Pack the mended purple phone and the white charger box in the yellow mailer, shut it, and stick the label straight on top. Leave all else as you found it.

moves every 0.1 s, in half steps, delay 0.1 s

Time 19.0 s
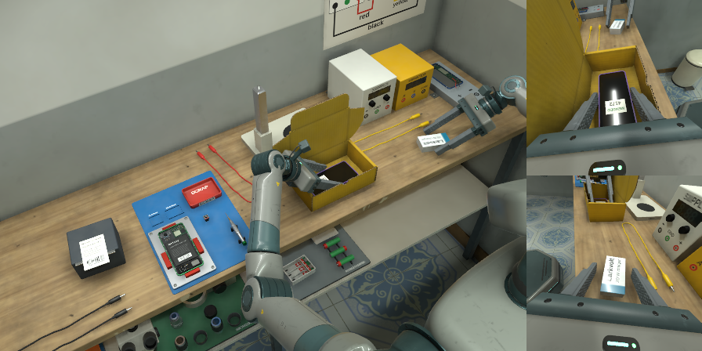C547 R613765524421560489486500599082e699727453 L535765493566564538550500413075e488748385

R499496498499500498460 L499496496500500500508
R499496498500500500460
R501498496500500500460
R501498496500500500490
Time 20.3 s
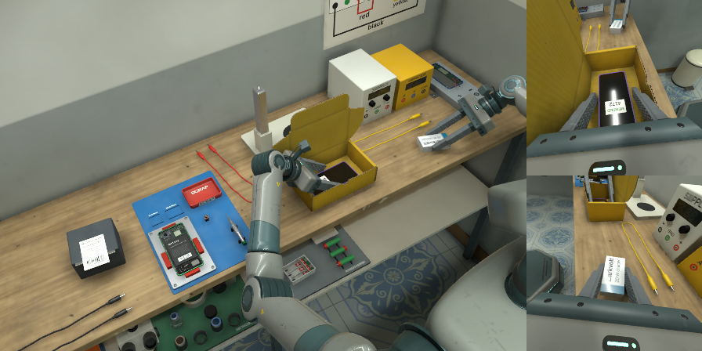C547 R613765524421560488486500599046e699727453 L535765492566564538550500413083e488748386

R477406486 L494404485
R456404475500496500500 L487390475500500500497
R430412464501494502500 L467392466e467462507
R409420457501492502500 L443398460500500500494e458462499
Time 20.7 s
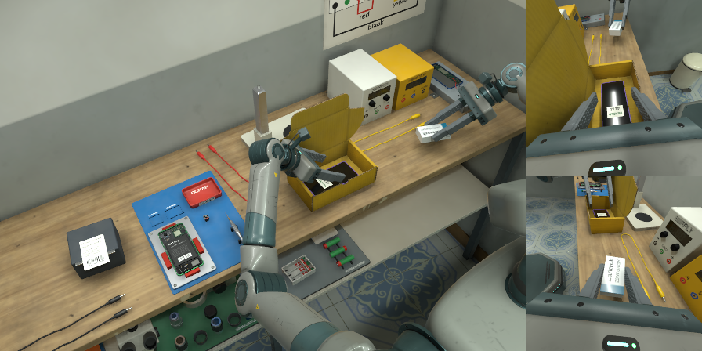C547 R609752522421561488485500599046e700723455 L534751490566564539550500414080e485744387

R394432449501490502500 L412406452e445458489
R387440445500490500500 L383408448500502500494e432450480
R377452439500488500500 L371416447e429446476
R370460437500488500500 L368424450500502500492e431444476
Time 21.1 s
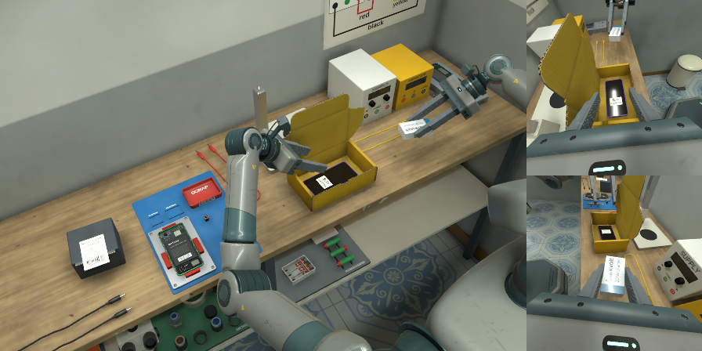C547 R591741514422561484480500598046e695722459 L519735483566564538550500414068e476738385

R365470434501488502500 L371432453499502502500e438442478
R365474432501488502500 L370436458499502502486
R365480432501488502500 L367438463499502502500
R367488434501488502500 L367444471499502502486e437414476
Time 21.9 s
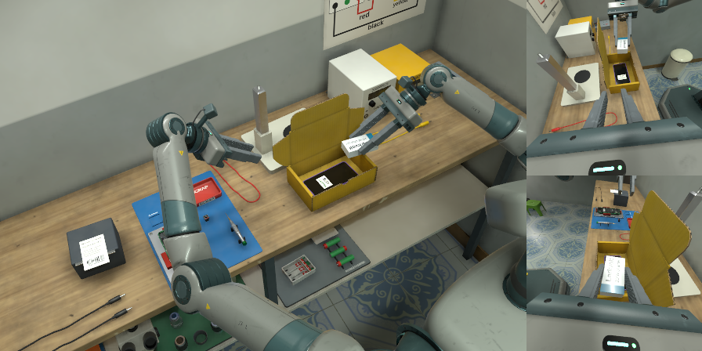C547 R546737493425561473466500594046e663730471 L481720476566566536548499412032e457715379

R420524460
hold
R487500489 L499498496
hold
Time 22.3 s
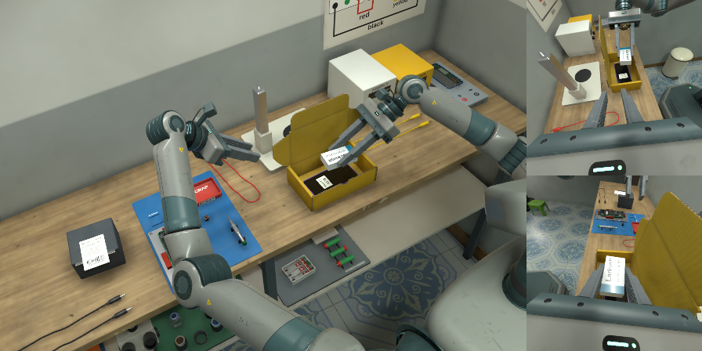C547 R535741488426560471463500593046e655733472 L481720476566567535548500412032e457715380

hold
hold
hold
R488532503
R477568508500498500500
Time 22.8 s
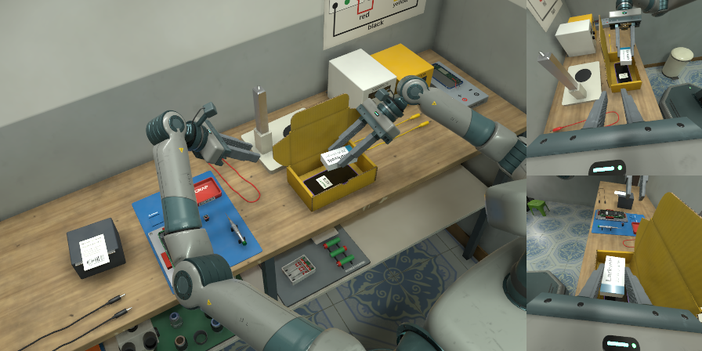C547 R535741488426560471463500593046e655733472 L481720476565567536548500412032e457715380

R476598509
R481600507
R493584504
R498562499502502499518
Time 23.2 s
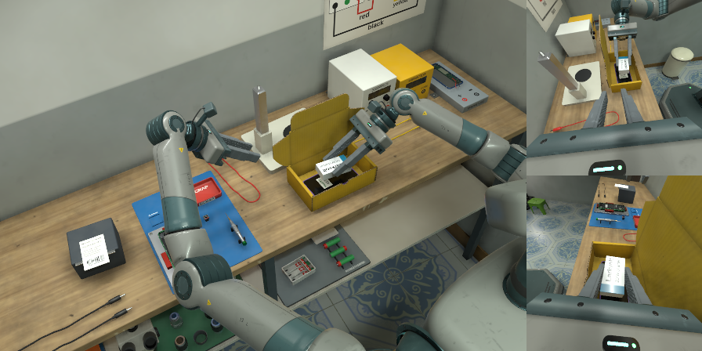C547 R532754490426560469462500593046e652739469 L481720476565567536548500412032e457715380

R499534498
R499516498
hold
hold
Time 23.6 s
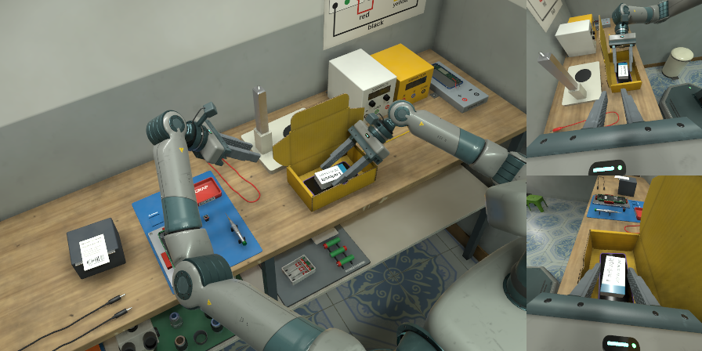C547 R532762490426560470463500593064e653742467 L481720476565567536548500412032e457715380

hold
R501498498
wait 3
R501468498 L517524516
R505438495 L533550534500500500497
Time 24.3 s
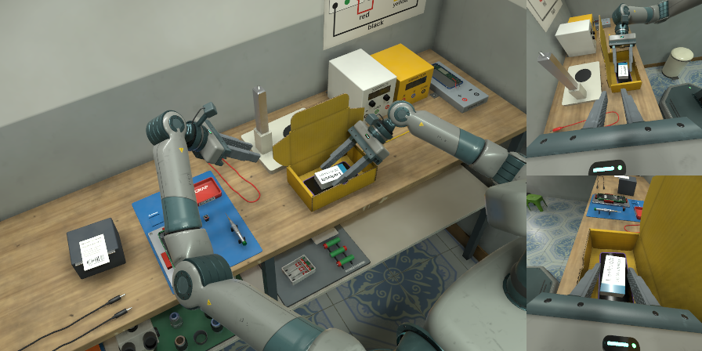C547 R532762490426560470463500593064e653742467 L481720476565567536548500412032e457715380

R513402494 L546574552
R519386493500498500494 L546574553
R517370493 L533554536501498502500
R509362495499496498490e476440534
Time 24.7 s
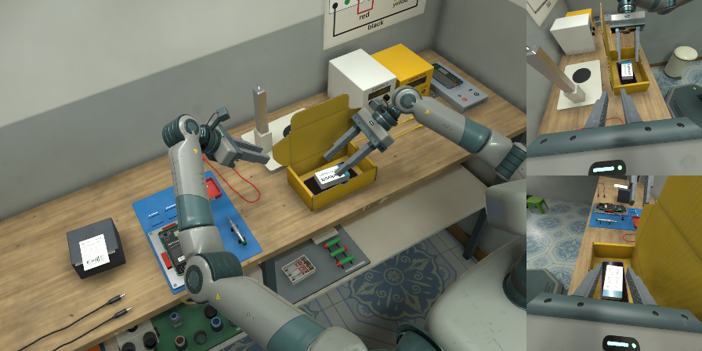C547 R534747489426560470463500593058e654737470 L488732485566567535547499412029e462718383

R495358497501496498500 L505506503
R481358499501494496484
R470360504503492495500
R464362506502490493478
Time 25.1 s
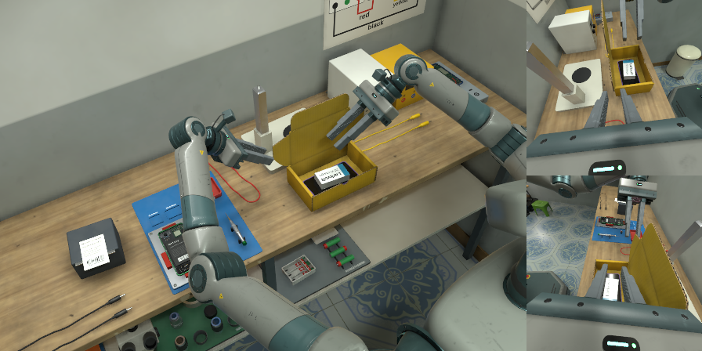C547 R533724489428562469460500592032e649726476 L489734486565567536548500412029e464720385

R454366507504488493500
R447376513504488493490
R433410535504488493500
R423452559
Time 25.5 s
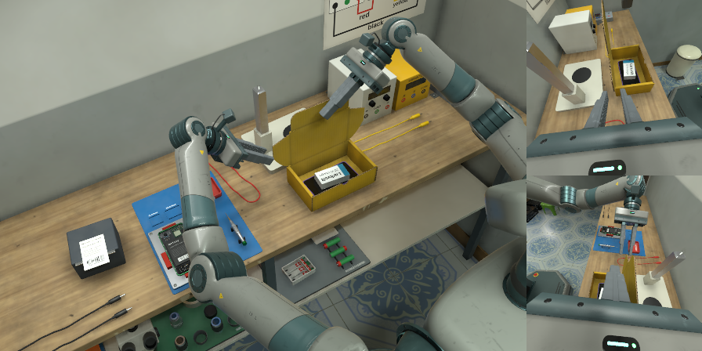C547 R524701493433565465453500588000e630705482 L489734486565567536548500412029e464720385

R424492571503496497500
R438520567
R461546546502500499500
R480564526
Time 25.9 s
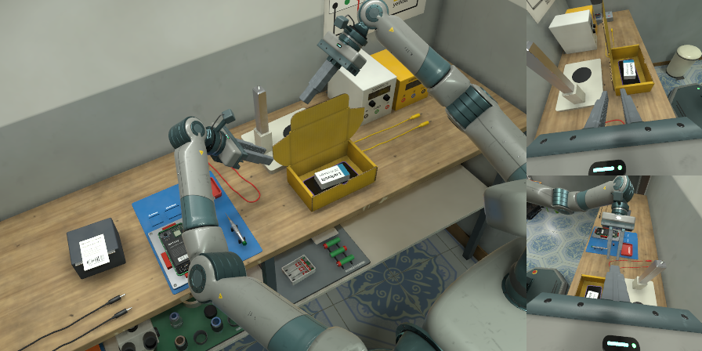C547 R513701503435567463451501587000e618698482 L489734486565567536548500412029e464720384

R493556510
hold
hold
hold
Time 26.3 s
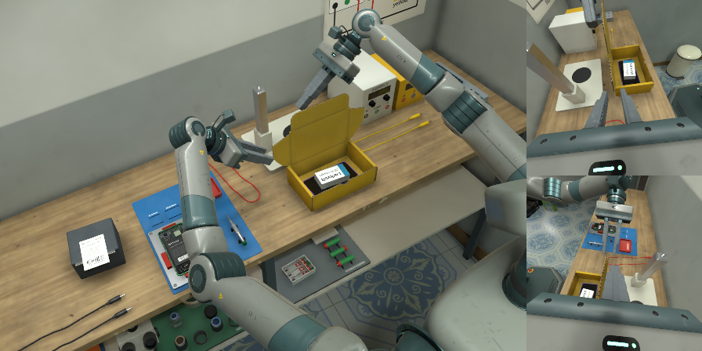C547 R512709505435567463451500587000e615701481 L489734486565567536548500412029e464720384

hold
R495500491 L516498506500500500497
R487504483 L533498516500500500495
R481504478 L548498524
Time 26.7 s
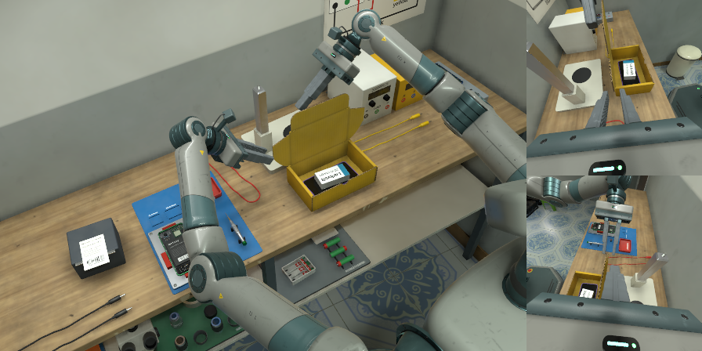C547 R511709505435567464451500587000e616701481 L490734487565567536548500412024e464720385

R481506476 L551498525
R487502483500502500500 L536498517
hold
hold
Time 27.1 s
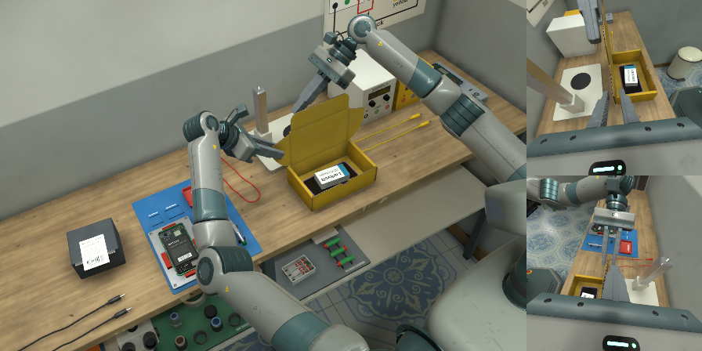C547 R508710502435567464452500588000e614703481 L497734491565567536548500412024e468720388

R501498496 L501496498502500499476
hold
hold
hold
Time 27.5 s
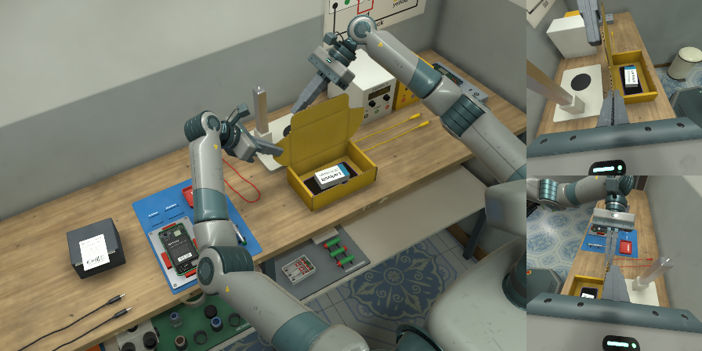C547 R508710502435567464452500588000e615703481 L498734491565567536548500412002e468720388

R501498496
R499492482500504500500
R497490466500512500500
R502492456500520500500 L499498498500500500500
R510500454500528500500
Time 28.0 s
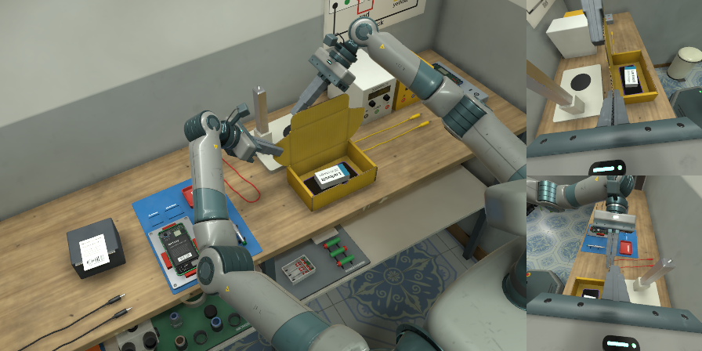C547 R508710499434567467456500590000e616704481 L498734491565567536548500412002e468720388

R516512454500530500500e555548497
R519524455500530500500
R519538457498520501500
R518548462
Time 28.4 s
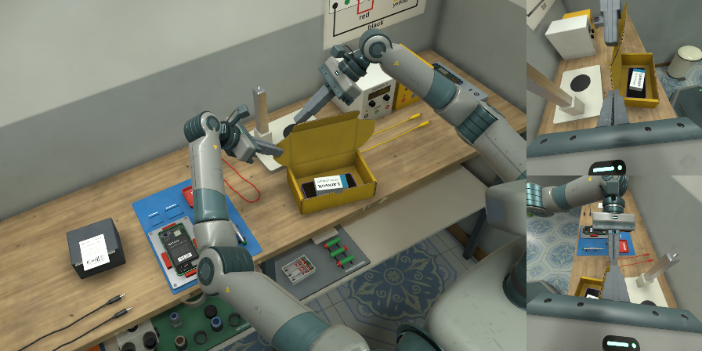C547 R510711492428567480472499596000e625710481 L498734490565567536547501412002e468720388

R516554462
R516554467
R509552474
R502548491
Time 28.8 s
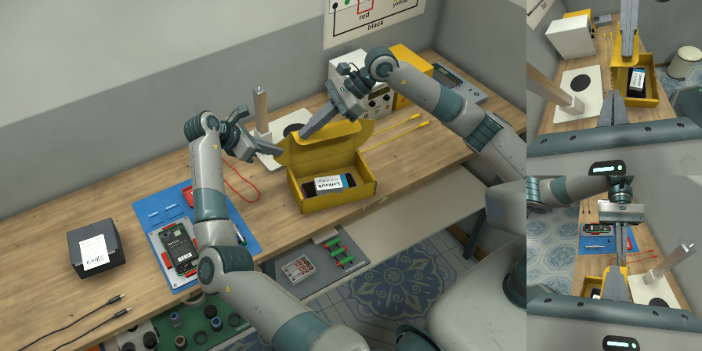C547 R512719487427566482475499597000e631717480 L498734491565567535547501412002e468720388

R496548501
R494542508499500496500
R494530508
R497514503 L499498498
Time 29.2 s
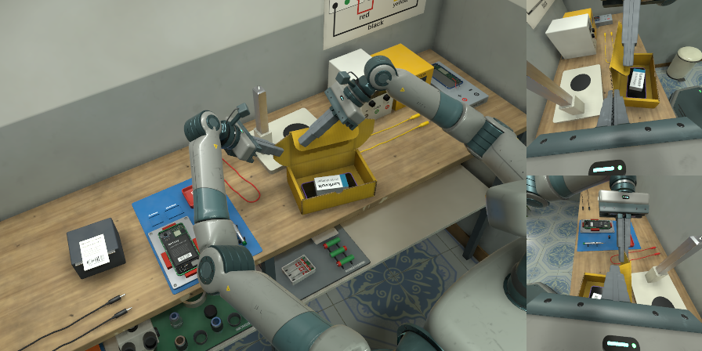C547 R512725488427566481475499597000e633721479 L498734491565567535547500412002e468719389

R509482493
R522452490
R527436507
R527436530
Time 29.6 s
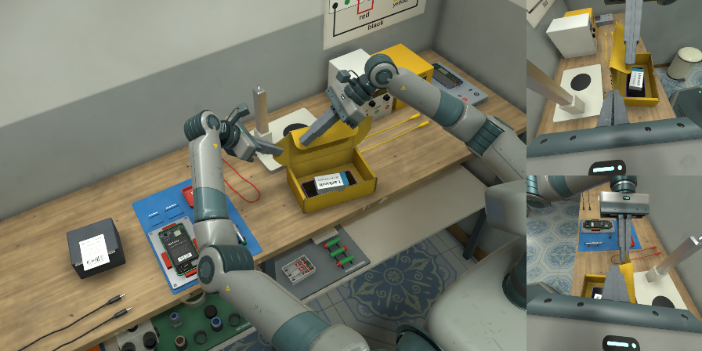C547 R514722487428567481475500597000e633720479 L497734491565567536548500412002e468719389

R524442547
R526450555500498500510
R551462563500492500509
R582480570500486500514
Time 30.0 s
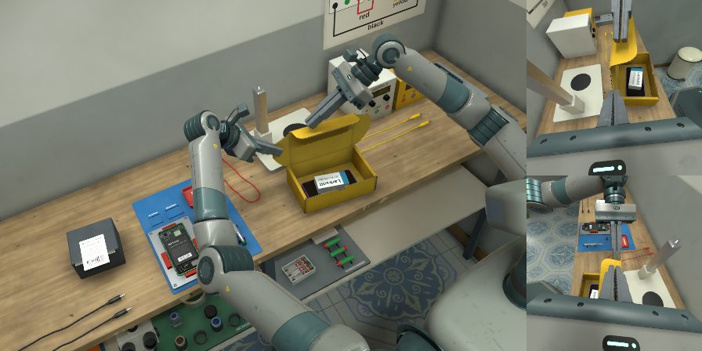C547 R518713495428567481474500597010e634713481 L497734491565567536548500412002e468719388

R607490578500482500500
R618498579500480500516
R618504579500480500500
R618512579502480499518
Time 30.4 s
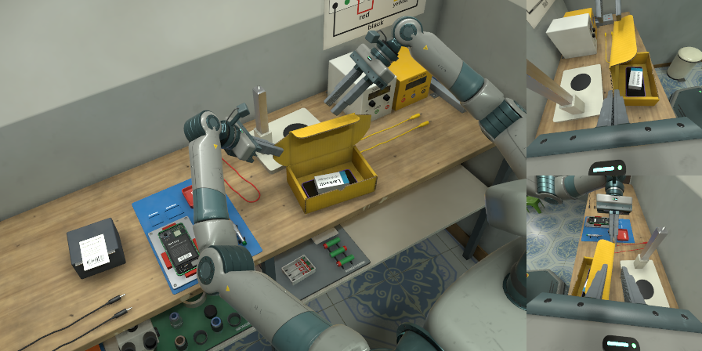C547 R535711508430567473465500594032e640709482 L498734491565567536548500412002e468719388

R616520580502480499500
R610526573502480499500
R578522549500486500500
R542512524
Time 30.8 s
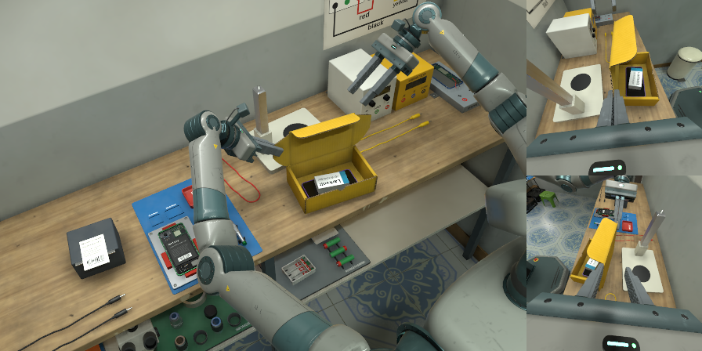C547 R554715521434566466454500589050e646706482 L498734491565567536548500412002e468719388

hold
hold
hold
R509506474499512498500
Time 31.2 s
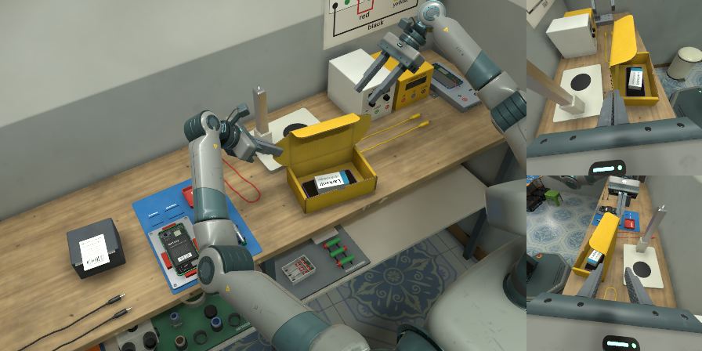C547 R557716523434566464452500588050e646705482 L498734491565567536548500412002e468719388

R518518453499524498488
R518542447498526499500e586564472
R510562456498520499480e561564472
R499580473
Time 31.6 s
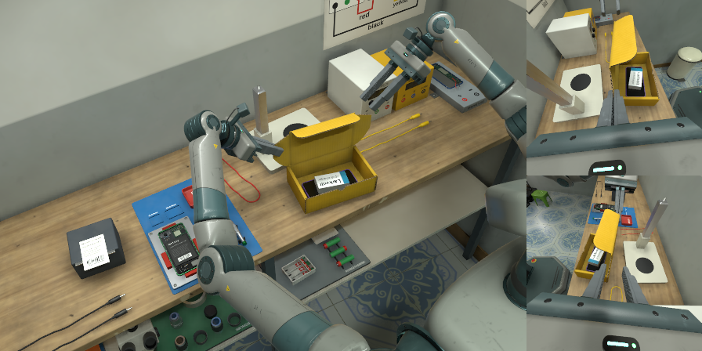C547 R560720517431567472462501593025e656710480 L498734491565567536548500412002e468719388

R491588484
R492566492
hold
hold
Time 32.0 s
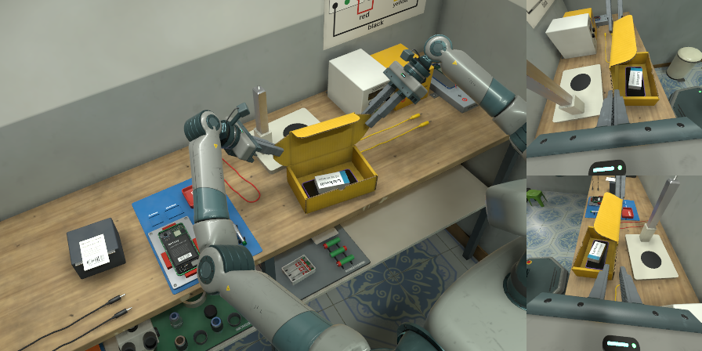C547 R559734515431567473465502594025e661719476 L498734491565567535548500412002e468719388

R499500496500500500475
hold
hold
hold
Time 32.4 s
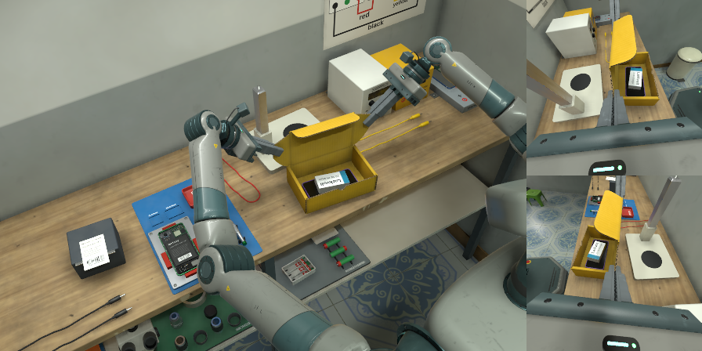C547 R558734515431567473465501594002e661720476 L498734491565567535548499412002e468719389

R501498496500502500500 L501498498502498499500
R501498496500516500500 L502498493502484499500
R501498496500530500500 L506498490502468499500e488552464
R498498494499540498500 L508498485502454499500e485568452
R498498494499544498500 L510498485500450500500
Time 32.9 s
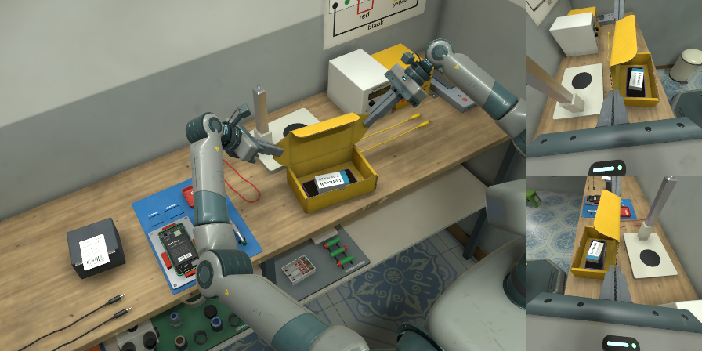C547 R559734515429567478472501596002e664720475 L498734490562567540554500416002e467723386

R498498492499546498500 L511498487500448500500
R496498493499546498500 L511498489500450500500
R496498493499546498500 L511498489501450502500
R494498493499546498500 L512498490501450502500
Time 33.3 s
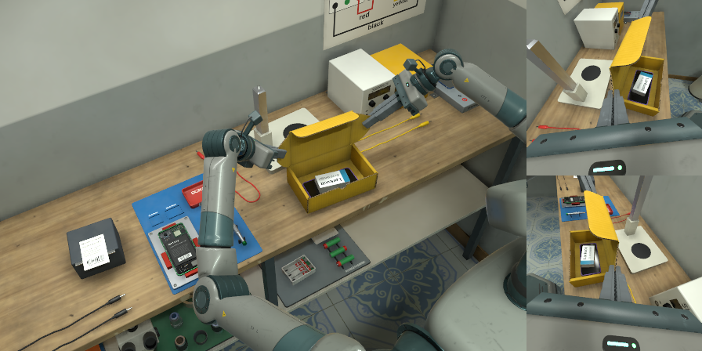C547 R558734514426567497497501600002e673722471 L499734488548567557577500436002e464733378

R494498493499546498500 L514498490501450502500e514534490
R492498494499544498500 L514498492501450502500e520530498
R492498494499544498500 L514498492501450502500e527526507
R490498493499544498500 L513498494501450502500e531520514
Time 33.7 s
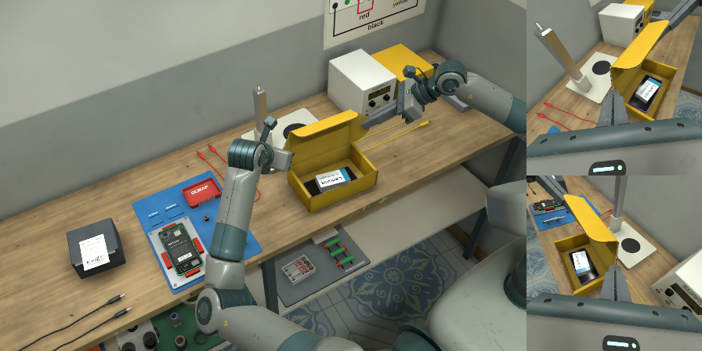C547 R557734513428567517524501597002e677722469 L502734487529567568592500461002e466739375

R490498493499546498500 L513498494501452502500
R488498493499546498500 L515498496499452502500
R488498495499544498500 L516498498499452502500e537502535
R487498497499544498500 L516498498498450501500e525482537
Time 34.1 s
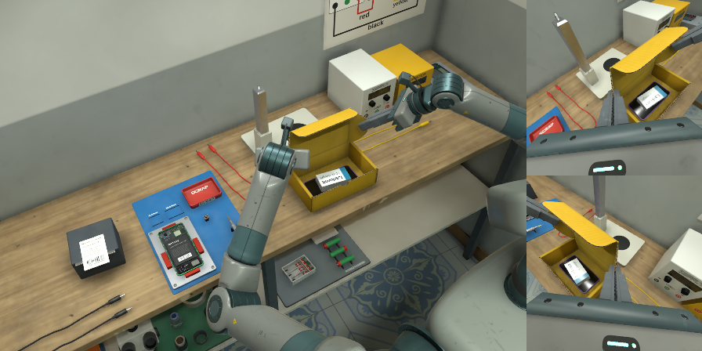C547 R556734512435567536548500587002e675723470 L504734486508567574599500489002e471742377

R486500496499544498500 L515498500499450502500e509460539
R486498496499542498522 L515498500499454502522e501448539
R489498497499530498500 L508498500499468502500e500458529
L506498498e500476516
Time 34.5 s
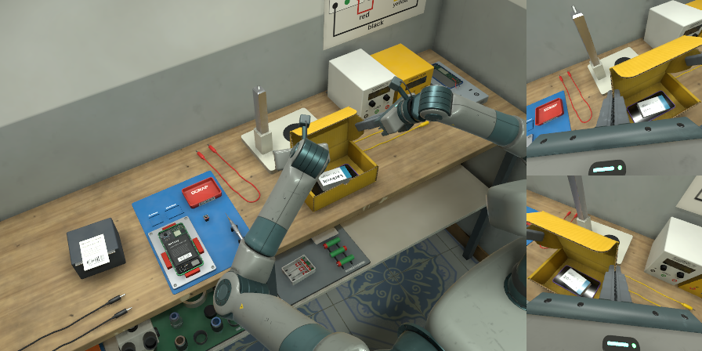C547 R554734512449568553571500570024e663727473 L507734487483568572598501522024e474736385

L503498497500494500500e500490506
R496498493500498500500 L505498496500502500500
R487498485501486502500 L516498500502512499500e483490492
R476498475502474501500 L528498505503526497500e468480484
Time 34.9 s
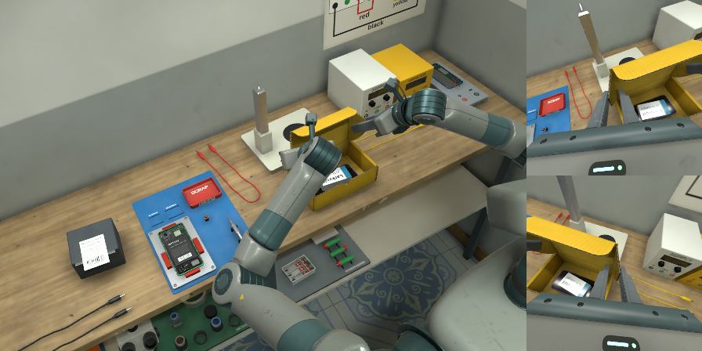C547 R553734512451568554574500567024e662727473 L507734487480568571596501526024e474734386

R474498474502462501500 L531498506503538497500e460480476
R477498477502454501504 L528500505501546498504
R482498480501450502500 L524500504500552500500
R487498483501448502508 L521498502500554500507
